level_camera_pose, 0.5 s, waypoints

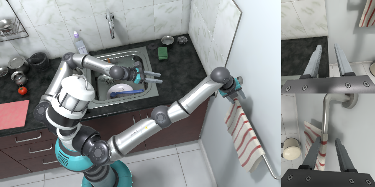R 354 896 586, 51 86 9, 84 -52 14, 38. L 12 956 778, 88 45 15, 17 0 -99, 34. Camera 1394, -7 81 58, 100 9 0
R589724396551586509584448514038 L503739444588545515517500401034

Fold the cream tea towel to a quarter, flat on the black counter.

R591725397552585509584447514036 L503739445588545515517500401034
